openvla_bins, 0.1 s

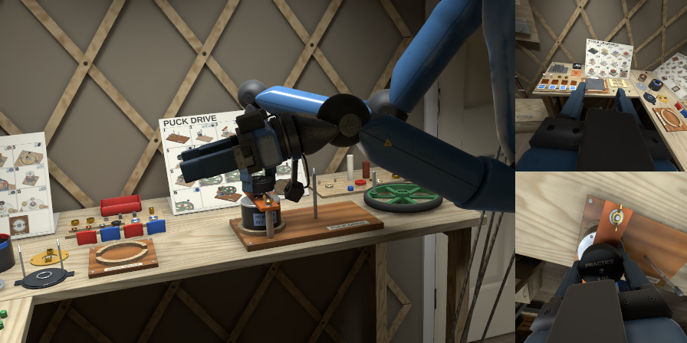R 4 31 1399, 7 96 26, 71 -23 66, 72. L -93 -9 775, -96 28 -2, -10 -25 96, 56. Base. Camera 531, -7 -96 -26

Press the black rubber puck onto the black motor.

128 128 128 128 128 128 169 128 128 128 128 128 128 152 128 128 128
